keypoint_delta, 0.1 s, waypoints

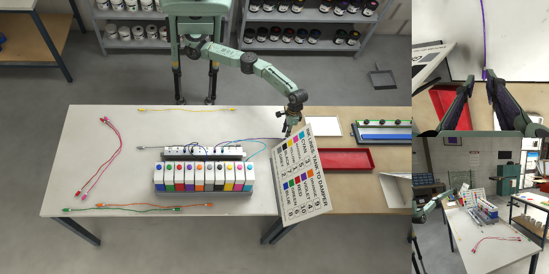R 477 1357 837, 1 98 -21, 9 21 97, 24. Base. Camera 1434, 2 86 51, 100 -3 0

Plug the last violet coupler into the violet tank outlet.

R497543501494501499498501499 B500500500
